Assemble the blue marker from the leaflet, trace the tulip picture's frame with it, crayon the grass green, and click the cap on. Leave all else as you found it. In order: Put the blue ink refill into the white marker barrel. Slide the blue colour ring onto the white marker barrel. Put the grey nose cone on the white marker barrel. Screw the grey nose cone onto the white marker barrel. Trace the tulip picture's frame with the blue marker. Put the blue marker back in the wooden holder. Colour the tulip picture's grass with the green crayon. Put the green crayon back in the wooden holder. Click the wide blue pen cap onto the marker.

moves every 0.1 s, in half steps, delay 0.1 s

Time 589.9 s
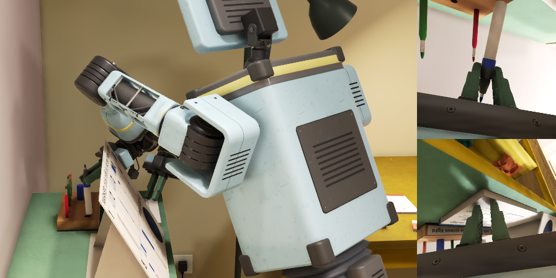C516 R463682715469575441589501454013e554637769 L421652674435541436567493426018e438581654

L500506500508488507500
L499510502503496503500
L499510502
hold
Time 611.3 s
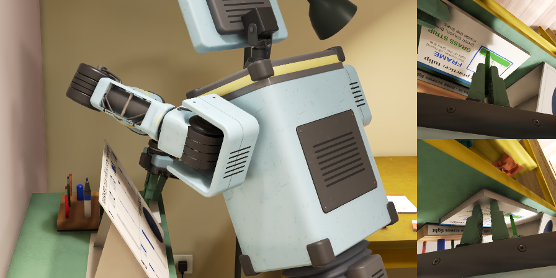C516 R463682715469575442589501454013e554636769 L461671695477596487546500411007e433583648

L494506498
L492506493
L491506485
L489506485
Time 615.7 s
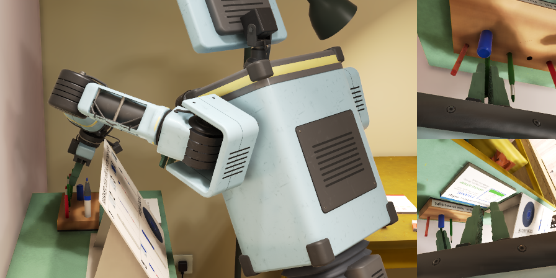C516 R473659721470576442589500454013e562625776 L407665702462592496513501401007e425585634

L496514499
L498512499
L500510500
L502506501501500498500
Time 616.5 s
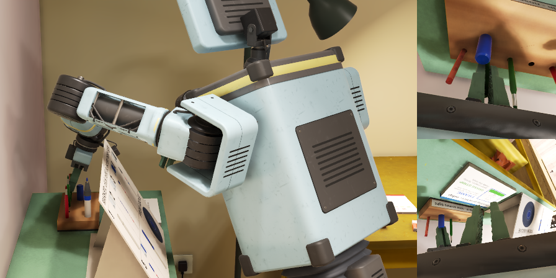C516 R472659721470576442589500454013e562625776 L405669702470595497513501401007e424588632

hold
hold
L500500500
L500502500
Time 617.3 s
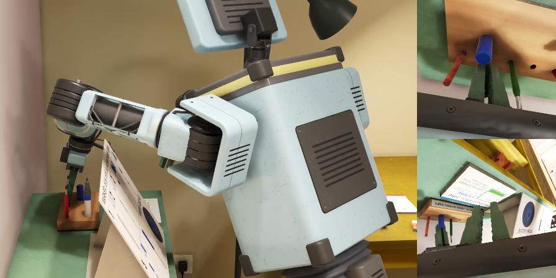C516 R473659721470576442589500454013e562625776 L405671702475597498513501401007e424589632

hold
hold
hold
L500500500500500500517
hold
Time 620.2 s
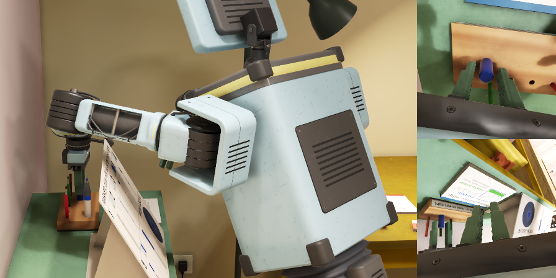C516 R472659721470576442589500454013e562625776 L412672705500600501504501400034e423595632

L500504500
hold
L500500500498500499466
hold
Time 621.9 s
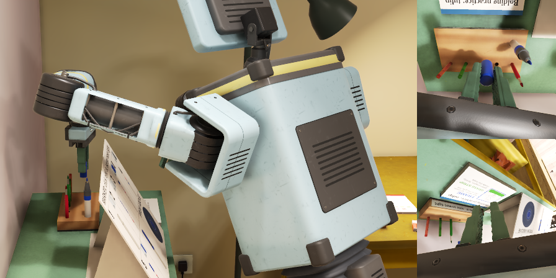C516 R473659721470576442589500454013e562625776 L420647686500600501492501400018e421580610

L521468442499508497500
L515482457498506499500e505486457
R500500500 L510492470498506499500
L506504485
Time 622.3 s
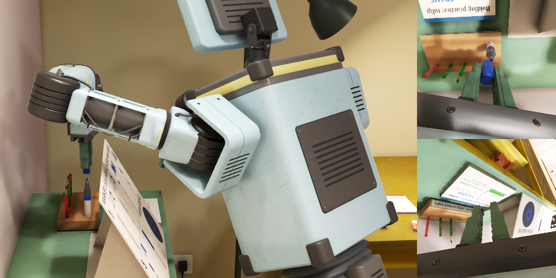C516 R473659721471576442589499454013e562625776 L423643676500600500487500401018e422578600

L500512496
L498514499
L500510500
hold
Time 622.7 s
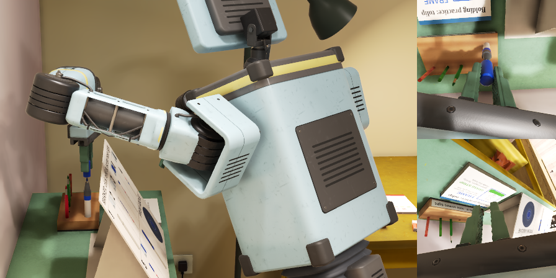C516 R473659721470576442589500454013e562625776 L423645675501600500486500401018e421579600

hold
hold
L499504502
L498506499
L498512499
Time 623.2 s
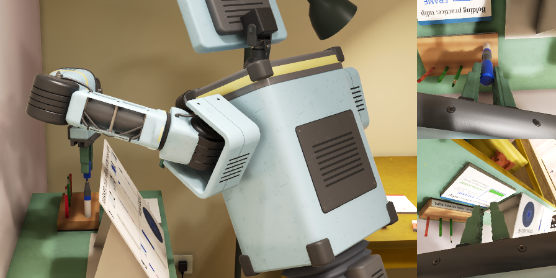C516 R473659721470576442589500454013e562625776 L423646676501600500486500401018e421579600

L500518500
L500526500
L500528500
L500528500
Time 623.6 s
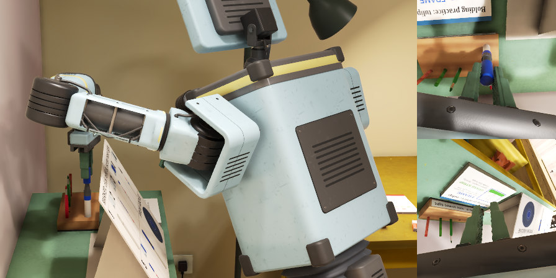C516 R473659721470576442589500454013e562625776 L423651676501600500486500401018e420582600

L500526500
L500522500
L500518500
L501518498
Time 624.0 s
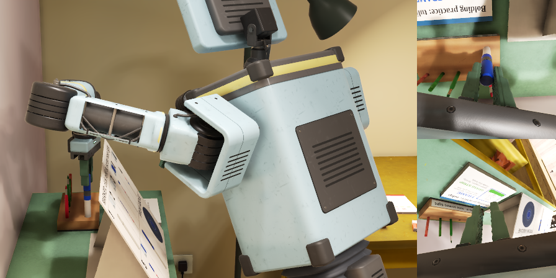C516 R473659721470576442589500454013e562625776 L423654676500600500486500401018e420583601

L501522498
hold
hold
hold
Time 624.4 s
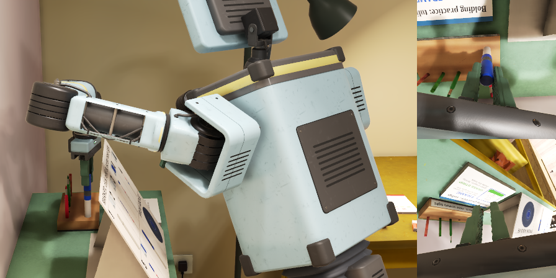C516 R473659721470576442589500454013e562625776 L423654676500600500486500401018e420584601

L499526497
L499530497
L499534497
L499536497
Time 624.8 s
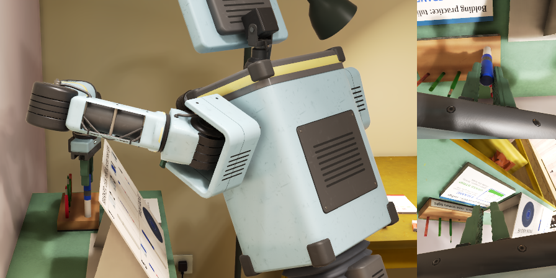C516 R473659721470576442589500454013e562625776 L423654676500600501486501401018e420584601

L500536496
hold
hold
hold
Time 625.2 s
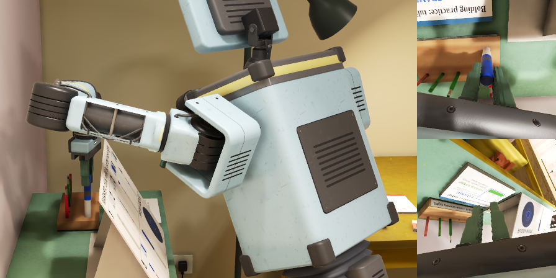C516 R473659721470576442589500454013e562625776 L423654676500600500486500401018e420584601

L500518500
L500504500501500498516e501494496
L500500500
hold
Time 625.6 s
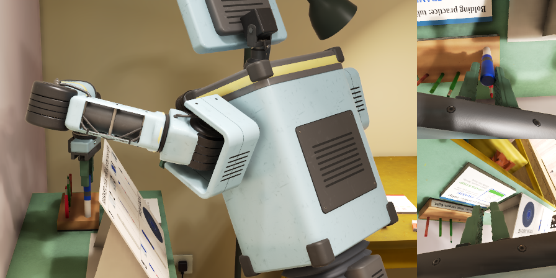C516 R472659721471576442589499454013e562625776 L423655676501600500486500401034e420583601

hold
hold
hold
hold
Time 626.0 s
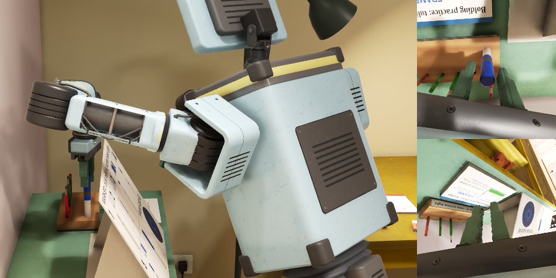C516 R473659721470576442589500454013e562625776 L423654676501600500486500401034e420583601

hold
L500486500
L500470500
L500444500
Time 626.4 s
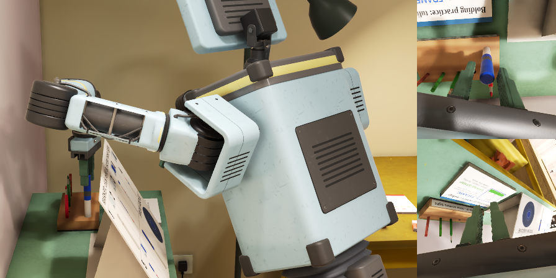C516 R473659721470576442589500454013e562625776 L423651676501600500486501401034e420582600

L500424496
L500414489
L502418484e512466481
L507434483e512468481
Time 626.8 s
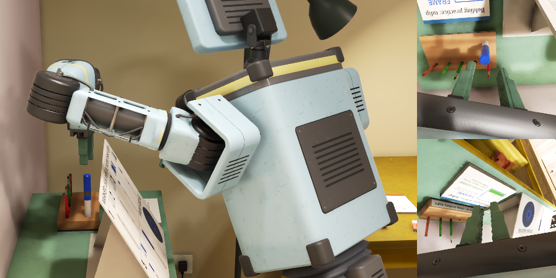C516 R473659721470576442589500454013e562625776 L424634674501600501486501401034e423576597

L512450486
L513470490
L509482495
hold
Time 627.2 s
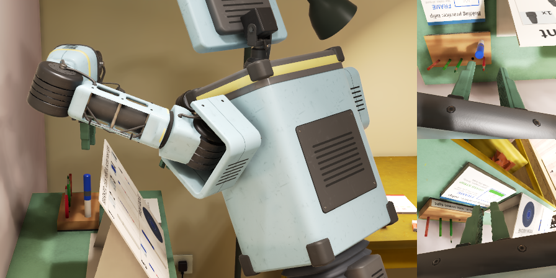C516 R473659721470576442589500454013e562625776 L426626671501600501486501401034e424572594

L500498500
hold
hold
hold
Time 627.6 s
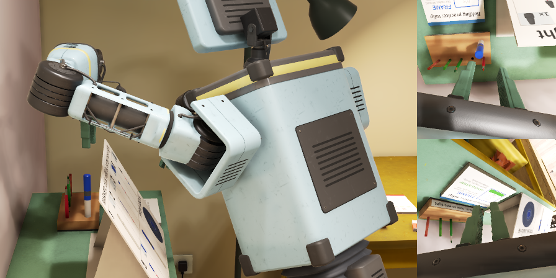C516 R473659721470576442589500454013e562625776 L426626671501600500486501401034e424572594

hold
hold
hold
hold
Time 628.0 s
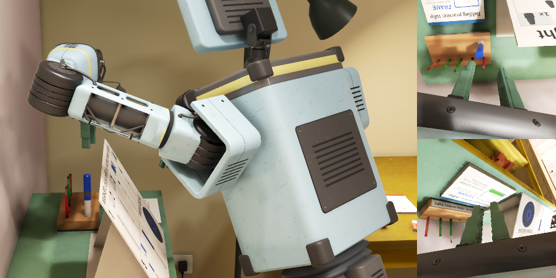C516 R473659721470576442589500454013e562625776 L426626671501600500486501401034e424572594

done
